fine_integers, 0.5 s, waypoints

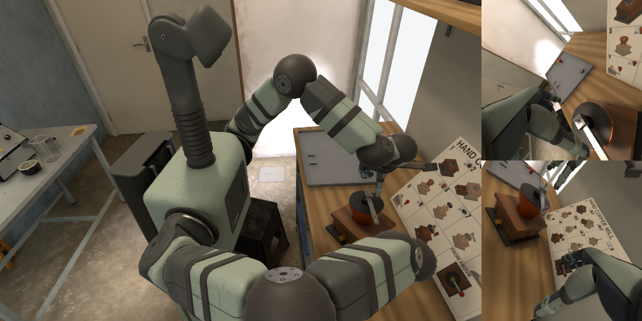R 522 -41 174, 1 0 -100, 56 83 1, 81, tips 13 -10 103, 18 89 104, 3 90 105, -11 90 102. L 455 182 234, -3 -4 -100, 26 -97 3, 60, tips 13 10 103, 13 -88 104, 5 -36 65, -8 -34 55. Base. Camera 328 -438 780, -30 74 -61, 95 29 -12
52164,-4091,17378,9085,29977,76,8060,1253,-1035,10329,1775,8898,10427,331,8962,10528,-1054,8990,10218,45520,18174,23381,30772,3995,-557,5952,1258,1042,10326,1300,-8752,10436,509,-3587,6477,-821,-3414,5506,0,0,0

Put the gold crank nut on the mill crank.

52169,-4095,17373,9084,29973,50,5926,1268,517,10436,1765,7377,10544,335,7404,10525,-1047,7401,10224,44615,24150,24365,31003,2566,-455,3651,1275,-785,10445,1303,-7401,10548,487,-3623,6311,-819,-3424,5444,2,6,-1
